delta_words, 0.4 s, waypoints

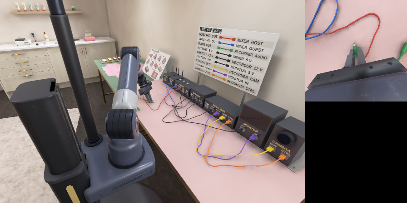R -26 593 1026, 37 91 -20, -49 0 -87, 11. Base. Camera 1429, -1 51 86, 100 1 0

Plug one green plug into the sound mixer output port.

R right 59 up 61 near 25 ccw 15 close 10 B500500500
